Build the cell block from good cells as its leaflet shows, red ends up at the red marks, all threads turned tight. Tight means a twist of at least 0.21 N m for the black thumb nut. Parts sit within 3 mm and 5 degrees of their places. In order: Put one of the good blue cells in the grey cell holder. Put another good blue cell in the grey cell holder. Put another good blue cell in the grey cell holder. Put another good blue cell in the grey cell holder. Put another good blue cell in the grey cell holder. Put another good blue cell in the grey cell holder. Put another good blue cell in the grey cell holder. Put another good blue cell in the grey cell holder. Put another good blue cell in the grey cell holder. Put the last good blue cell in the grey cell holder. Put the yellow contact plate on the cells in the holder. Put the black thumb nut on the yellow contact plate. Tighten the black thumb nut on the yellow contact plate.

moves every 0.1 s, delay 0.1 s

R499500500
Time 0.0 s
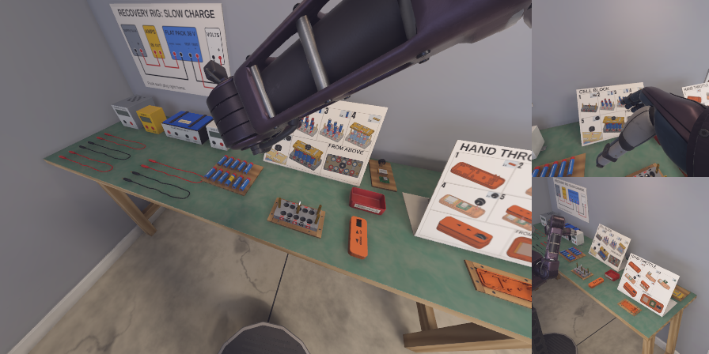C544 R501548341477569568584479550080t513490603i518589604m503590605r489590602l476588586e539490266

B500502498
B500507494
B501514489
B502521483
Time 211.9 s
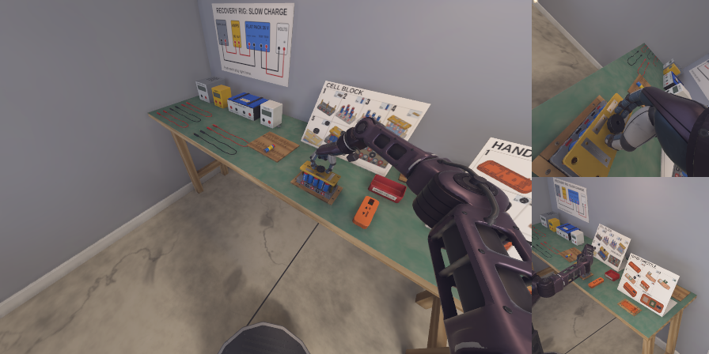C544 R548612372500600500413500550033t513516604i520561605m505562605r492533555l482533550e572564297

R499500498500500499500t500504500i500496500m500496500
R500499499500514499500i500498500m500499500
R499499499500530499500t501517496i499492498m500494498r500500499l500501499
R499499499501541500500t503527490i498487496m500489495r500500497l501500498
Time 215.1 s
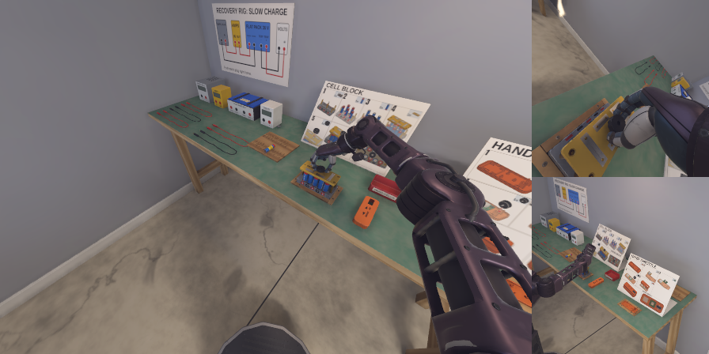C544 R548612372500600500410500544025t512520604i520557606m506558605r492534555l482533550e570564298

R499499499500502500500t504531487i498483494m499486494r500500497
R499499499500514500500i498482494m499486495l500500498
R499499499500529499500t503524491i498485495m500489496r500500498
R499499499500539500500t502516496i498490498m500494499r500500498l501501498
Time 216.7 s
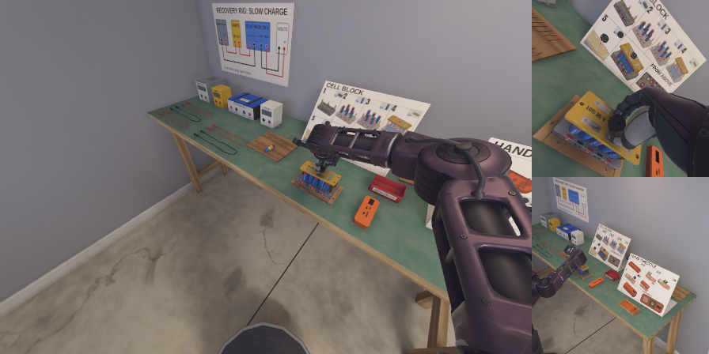C544 R549612372500600501572499570025t511520604i521558606m505558605r492535548l482535543e567548299

R499499499499459500500t501494500i500507500m500506500r500500501l500499501
R500499498499448500500r500499502l500500502
R500498499500446500500t501498500r500500505l500499503e532503482
R499499499501450500500i499501500r500500503l500499505
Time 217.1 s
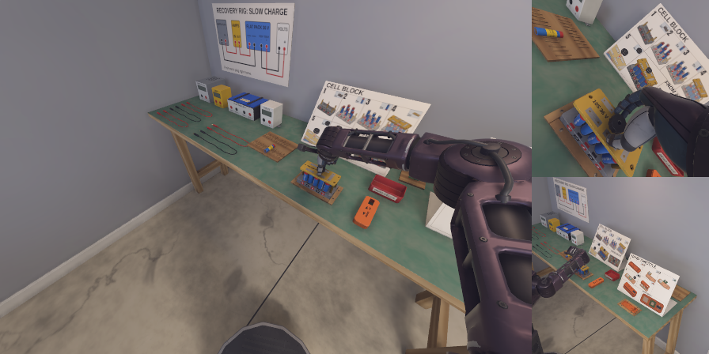C544 R548612372500600499525501597037t512515604i521564606m505564605r492534549l482534544e579548293

R499498500501453500500r500500502
R500499500500456500500r500500502l500499503
R500499501500456501500
R499499500500456501500r500500502
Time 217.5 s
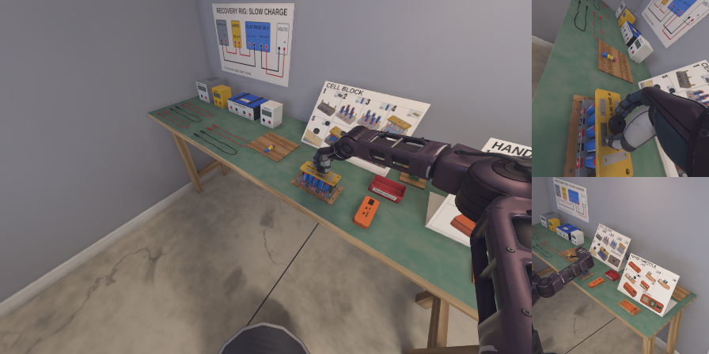C544 R548612372501600499462501592037t512515604i520565606m505564605r492534553l482533549e583556291

R499499500500454500500r500500502l501500501
R499499499501455500500t500504500i500495499m500496500
R498500499501466500500
R498500498501481500500t500504500i500495500m500496500
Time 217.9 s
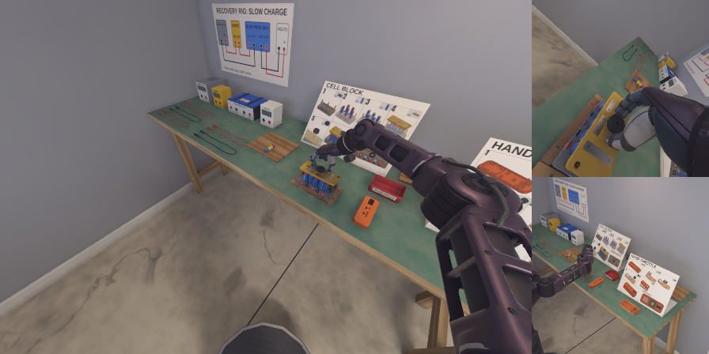C544 R548612372501600499419501559035t512516604i520564605m505564605r492534555l482533550e576563295

R499500499500495499500t500503500i500496500m500496500
R500500499500505499500t500499500m500496500
R500499500500521499500t501508499m500497499l500500499
R500499499500536499500t503524492i499490497m500491496r500500498l500500498
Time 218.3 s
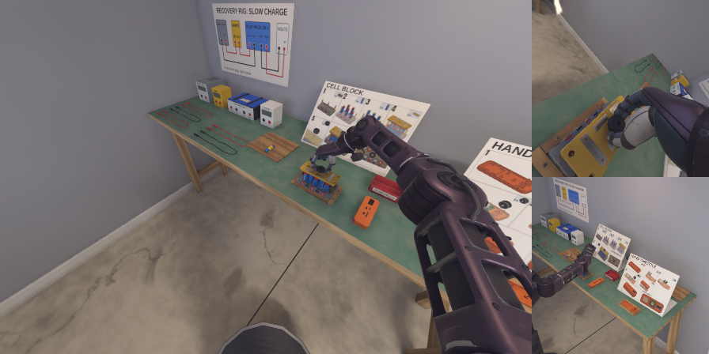C544 R548612372501600500414501551027t512518604i520558605m505558605r492534555l483533550e575563296

R499499498500543500500t505538482i498482493m499484492
R498499498501544501500t506538481i498480493m499483492r500500497l500500498
R497498499501544501500t506536482i497478492m499481492l501500498e508473494
R497499499501544501500t506533484i497480493m500483493r500500498e499479501
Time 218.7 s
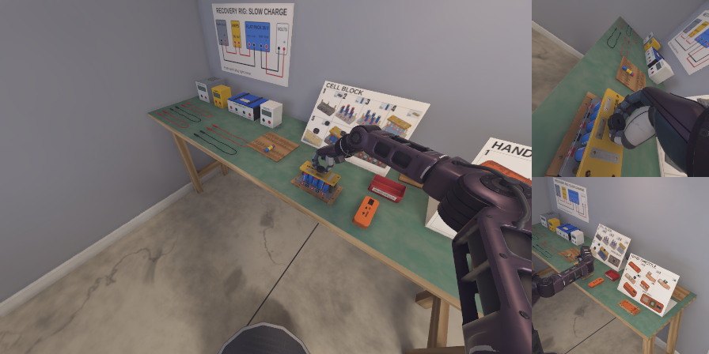C544 R549612372501600499449501586021t511523603i520557605m504556604r492534553l482533548e583559291

R498499499500545501500t505528488i497484495m501487495r500500498l501500498
R498499499500548500500t505523492i498488497m502490497r500500498l500500498
R498499500500552500500t504516496i498491498m501493498r500500498l500500498
R498499500500555500500t504511497i499493498m501495498r500500498
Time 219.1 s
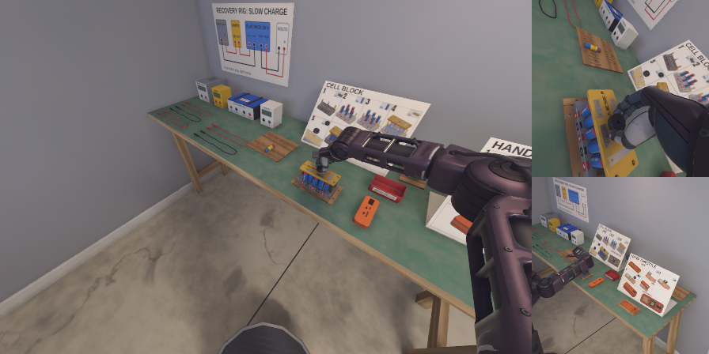C544 R548612372500600499508501600021t511523604i520558605m505556605r492534551l483533546e581551292

R497500499500553500500t503508498i499495499m500496499e460494520
R498500499500539499500t501504500i500498500m500499500r500501500e464488515
R498499499500520499500t500500499i500501500m500501500r500500501l500500501
R498499499499490500500t500498500i500503500m500503500
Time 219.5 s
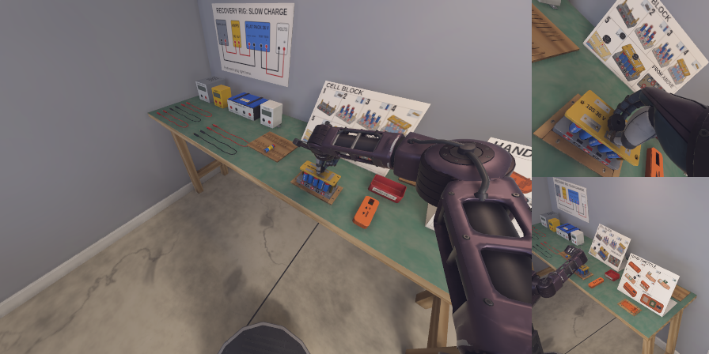C544 R549612372500600501571499571024t511521604i520558605m505557605r492534549l483533544e567548299

R499500499499464500500t501496500i500505500m500504500e526496488
R499499499500449500500t502493500i500507500m500507500r500500502l500500501
R499499499500446500500t501495500i500503500l500500502
R499499499500449500500m500502500l500500503
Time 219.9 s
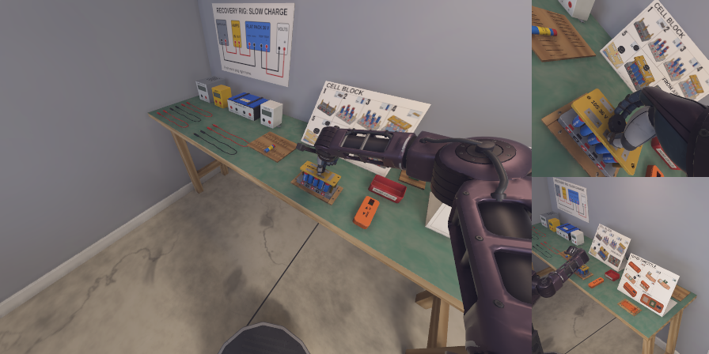C544 R548612372501600500530500595036t512516604i520564605m505563605r492533551l482533546e578548294

R500499500500453500500r499500502
R500499500500455501500l500500502
R499499500500456501500t501500501r500500502
R499499500500456501500r500500502l500500501
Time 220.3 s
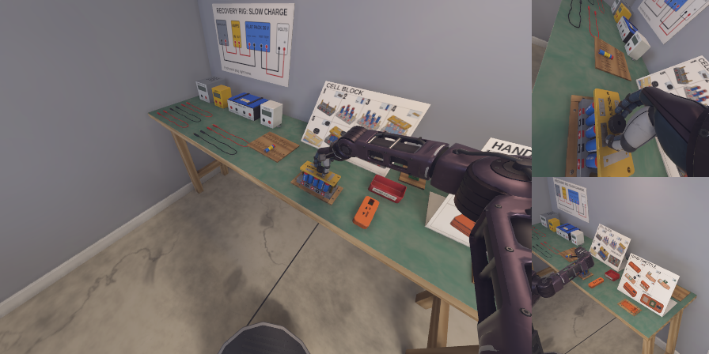C544 R548612372501600499466501594037t512514604i520564605m505564605r492533553l482533549e583555291

R499499499500455500500l500500501
R499500499500453500500t500502500i500499500m500499500r500500502
R499500499501462500500t500506500i500495500m500495500
R498500499501476501500i500495500
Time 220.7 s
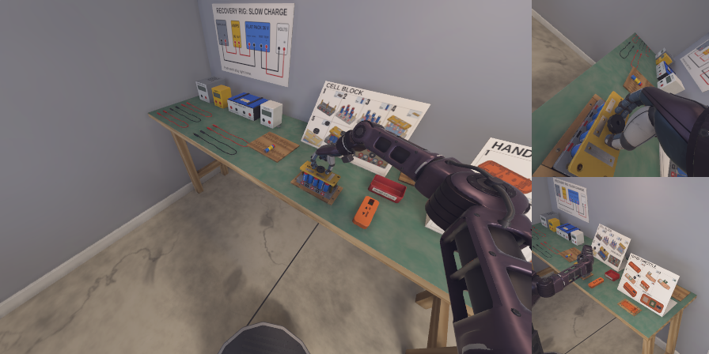C544 R548612372500600499418501557036t513515605i520563605m505563605r492533555l482533550e574564296

R499499499500490500500t500505500i500495500m500495500
R499499498500496499500t500501500i500499500m501500500
R499499499t501512497i499495499m500496499r500501498l500500499
Rt502524492i498489497m500490496r500500497l501500498
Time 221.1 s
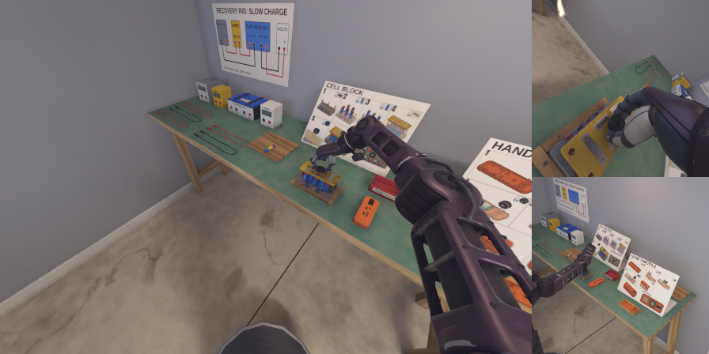C544 R548612372500600500410500544027t513519605i520558605m506559605r492533556l482533550e570564298

Rt503531487i498485495m499485494
R498499500500504500500t502527489i499487496m499487495r500500498l501501498
R499499500500518500500i499485496m499486495r500500498l501500498
R499499500500532499500t502525490i498487496m500488495r500500498l500500498
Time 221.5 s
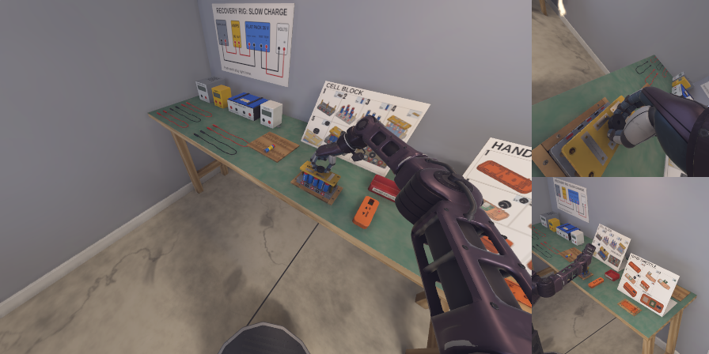C544 R548612372500600500412500548022t513522604i520557605m505557605r492534553l483533547e573564296

R498499499501540500500t502520493i498490497m500491497r500500498l500500498
R498499499501542501500t501516496i498492498m500493498r500500498l500500498e524479486
R498499499500543501500t501514496i499494498m500494498r500500498
R498499499500544501500t502512497i499495499m500495499r500500498l500501498
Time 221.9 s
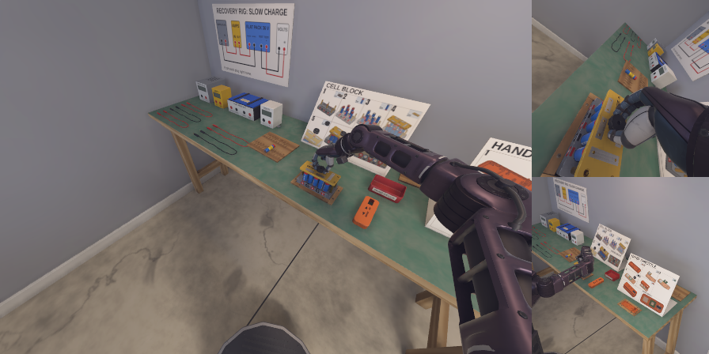C544 R548612372501600500449500586022t512522604i520556605m505557605r492533550l482533545e583556291

R498500499500545500500t502510498i499496499m500496499e496487502
R499500499500547500500r499501499
R499500499500551500500t503511498i499494499m500494498l500501499
R499500499500555500500t503512497m500493498r500501499e471495517
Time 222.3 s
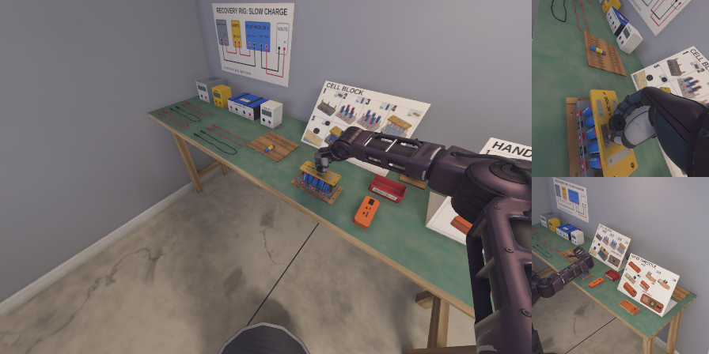C544 R548612372500600500509500600023t512522604i520557605m505558605r492534548l482534543e580552293

R499500499500557500500i499493498r500501499e461492520
R499500499500548500500t501506499i499496499m500496499e460490518
R499500499500531499500t500501500i499500500m500499500r500500501
R499499498499505499500t500498500i500502500m500502500r500499501e492494502
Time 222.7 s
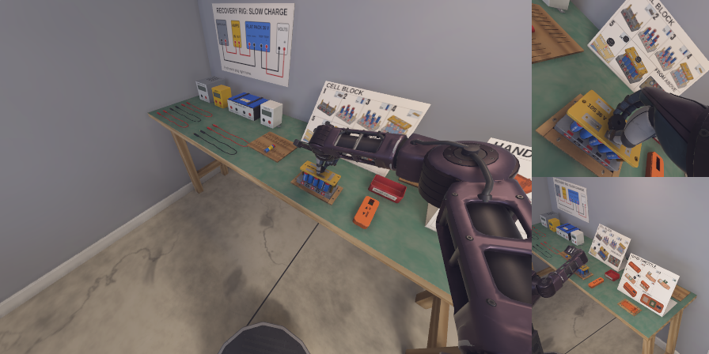C544 R549612372500600500570500571024t512521605i520557605m505558605r492535547l482535543e567549299

R499500498499475500500t500496500i500504500m500504500
R500500498499455500500t500493500i500507500m500507500r500500502l500499501e533494484
R500499499500446500500t500494500r500499502l501498502
R499498499500446500500t501497500i500503500m500502500r500500505l500499504
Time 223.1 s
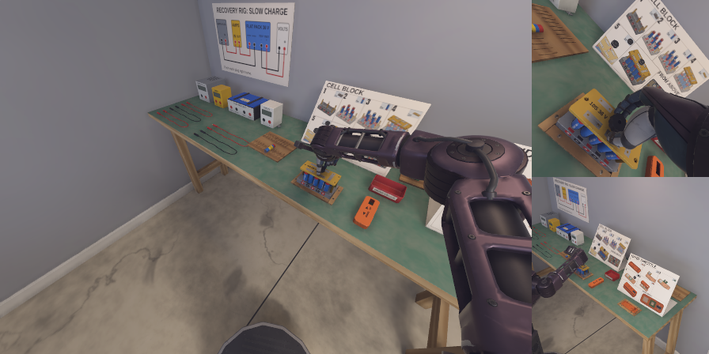C544 R548612372501600499541500591035t512516605i520563605m505564605r492534549l482534543e576547295

R498499500500450501500l500499503
R499498500501454501500i500499500r500500502
R500499500501456501500r500500502l500500501
R500498500501457501500l500500501
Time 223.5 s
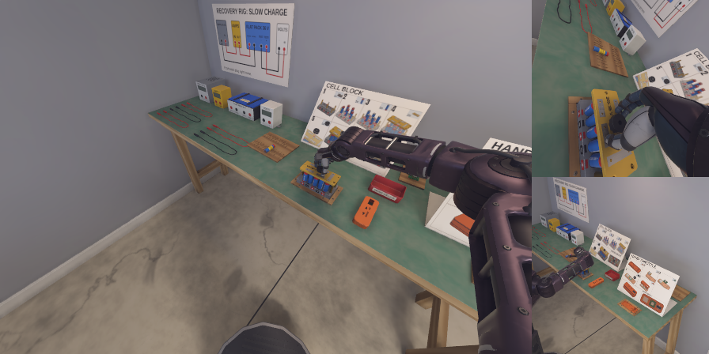C544 R548612372501600499474501597037t512514605i520564605m505565605r492534553l482533547e583553291

R499499500500456500500r500500502l500500501
R499500500500455500500l500500501
R499500500500455500500t500505500i500495500m500495500l501500502
R498500499501467500500
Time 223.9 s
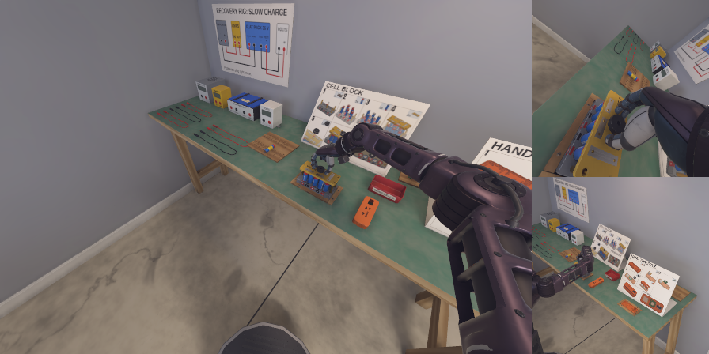C544 R548612372501600499423501564037t513515605i520564605m505565605r492534555l482533548e576563295

R498500498501482500500t500505500i500495500m500495500
R500499498500496500500t500505500i500496500m500495500l500500501
R500499499500507499500t501511498i499495499m500495499r500500499l499500500
R499499500500523499500t502523492i499489497m500490496r500500498l500500498
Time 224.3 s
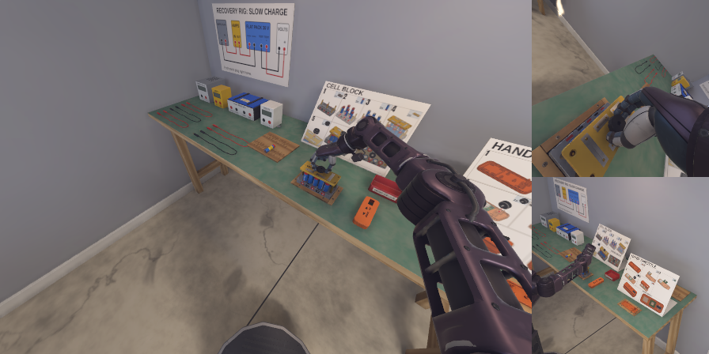C544 R548612372500600500411500546026t512520605i520558606m505558606r492534555l482533550e572564297

R499499500500538499500t503529488i498486495m500487494r500500497
R499499499501544500500t503524491i498488496m500490495
R498499499501545501500t502523492i498487496m500488496r500500498l501501498
R498499499501544501500t502521493i498488497m500489496r500500498e507471494
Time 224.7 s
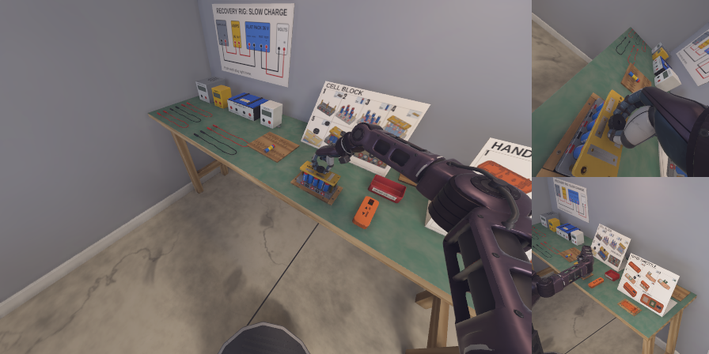C544 R548613372501600500444501583022t513522604i520557605m505557605r492533553l482533548e583559291

R498499499500545501500t502518494i498490497m500491497r500500498l500500498e497478502
R498499499500545501500t502515496i499492498m499492498r500500498l500500498
R499499499500550500500t502512497i499493498m499493498r500500498
R499499499500553500500t502510498i499494499m500494499r500500498l500500498
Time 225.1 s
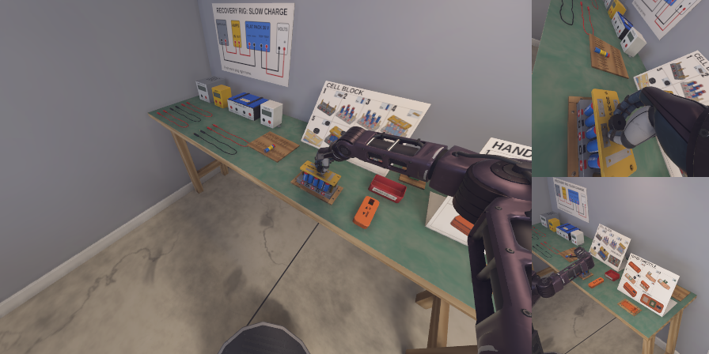C544 R548612372500600500503500600023t512522604i520557605m505558605r492533550l482533545e580551292

R499499499500556500500t501509498m500495498r500501498l500501498e466497519
R499500499500553500500t501507499i499496499m500496499l500501499e460497520
R498500499500538499500t500503499i500498499m500499499r500500501l500500501e466494514
Rt500499500i500501500m500501500
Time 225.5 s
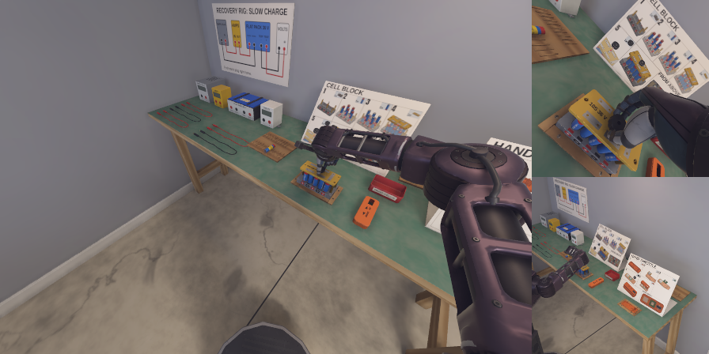C544 R549612372500600500568500574024t512521605i520557605m505558605r492534548l482534543e567550299

R499499498499487500500t500497500i500503500m500503500
R500499499499461500500t501495500i500505500m500505500e528494487
R500499498500448500500t501494500i500506500m500506500r500500502l500500501
R499499498500445500500i500504500m500503500
